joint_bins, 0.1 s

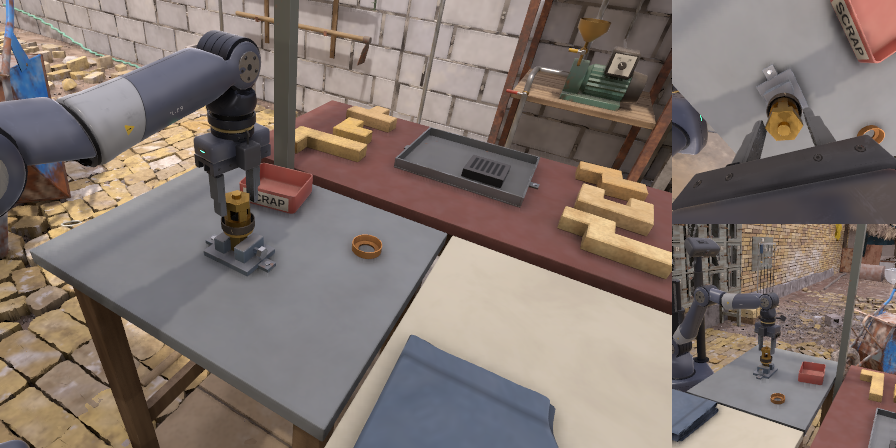R joints -32 39 41 0 100 97, 520 292 116, 0 0 -100, 91 42 0, 56. Torso joints 278. Base. Camera 390 -309 500, 39 72 -57, 91 -42 8

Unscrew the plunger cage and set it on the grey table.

127 129 126 127 130 171 129 128 128 128 128
